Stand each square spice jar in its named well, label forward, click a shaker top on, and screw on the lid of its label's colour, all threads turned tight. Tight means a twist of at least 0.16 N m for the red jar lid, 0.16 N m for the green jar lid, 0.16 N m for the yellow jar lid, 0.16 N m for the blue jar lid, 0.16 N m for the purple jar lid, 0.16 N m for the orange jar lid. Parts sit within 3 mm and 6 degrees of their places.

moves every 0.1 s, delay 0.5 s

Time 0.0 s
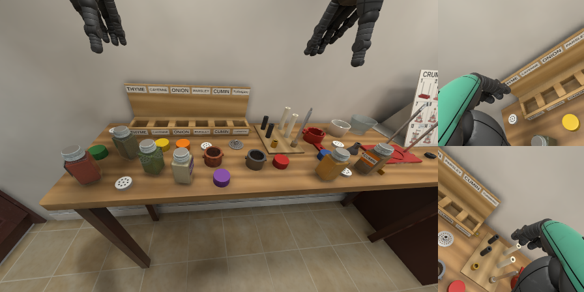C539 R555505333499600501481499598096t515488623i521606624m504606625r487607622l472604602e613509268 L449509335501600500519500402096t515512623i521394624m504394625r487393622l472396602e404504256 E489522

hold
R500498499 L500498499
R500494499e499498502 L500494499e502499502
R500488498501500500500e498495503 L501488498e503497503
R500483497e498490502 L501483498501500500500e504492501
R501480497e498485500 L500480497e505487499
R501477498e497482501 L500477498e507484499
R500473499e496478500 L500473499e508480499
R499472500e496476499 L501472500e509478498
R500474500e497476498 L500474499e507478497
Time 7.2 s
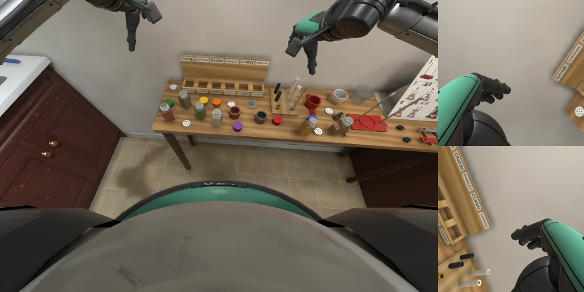C563 R562569356533591524466488593096t515488623i521606624m504606625r487607622l472604602e621537270 L444562369469590529469520407096t515512623i521394624m504394625r487393622l472396602e388542279 E500563

hold
hold
hold
L500498500
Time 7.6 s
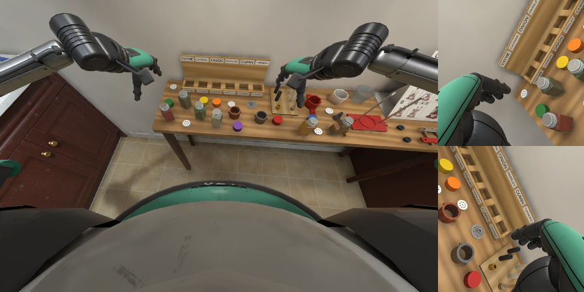C563 R559586344520597510463498593096t515488623i521606624m504606625r487607622l472604602e625537262 L445584345478597513460504408096t515512623i521394624m504394625r487393622l472396602e379542263 E500563

R500499500
hold
hold
R500499500 B501500500
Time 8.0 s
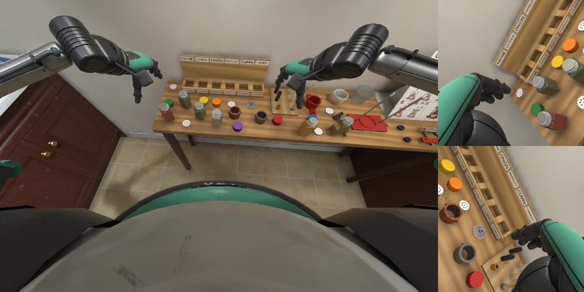C564 R559586344519598509463498593096t515488623i521606624m504606625r487607622l472604602e624537262 L445584344478597512460503408096t515512623i521394624m504394625r487393622l472396602e379542263 E500563

B506501499
B513502497
B520502496
B525503495
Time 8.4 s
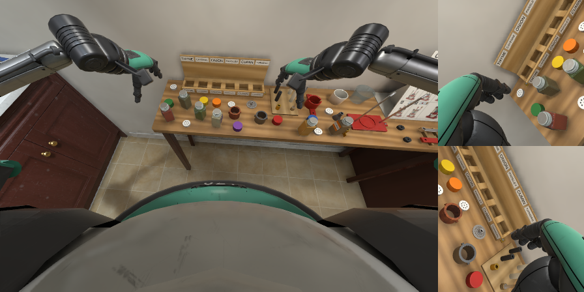C564 R559586344519598510463498593096t515488623i521606624m504606625r487607622l472604602e624537262 L445584345478597512460503408096t515512623i521394624m504394625r487393622l472396602e379542263 E500563

B531504494
B536504492
B540504491
B542505491
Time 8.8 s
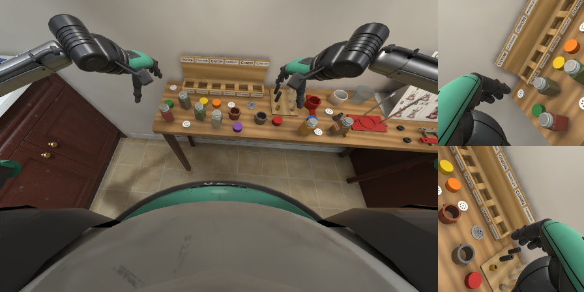C563 R559585344519598510463498593096t515488623i521606624m504606625r487607622l472604602e624537264 L445584345478597513460503408096t515512623i521394624m504394625r487393622l472396602e379542266 E500563

B544505491
B544505491
B544505490
B542505491
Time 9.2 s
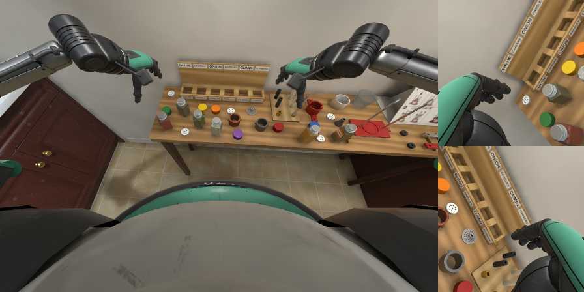C563 R559585344519598510463498593096t515488623i521606624m504606625r487607622l472604602e625537262 L445584345478597512460503408096t515512623i521394624m504394625r487393622l472396602e379542263 E500563

L500499499 B540504491
B536504492
B531504493
B526503495
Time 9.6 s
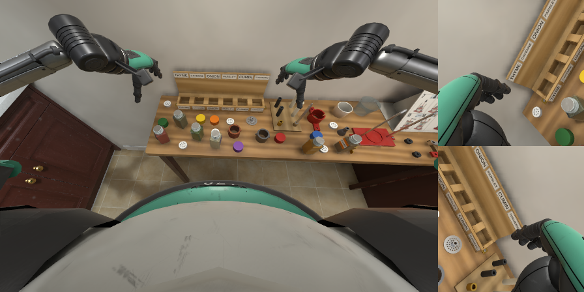C564 R559586344519598510463498593096t515488623i521606624m504606625r487607622l472604602e625537262 L445584345478597512460503408096t515512623i521394624m504394625r487393622l472396602e379542263 E500563

B520502496
B513502497
B506501499
hold
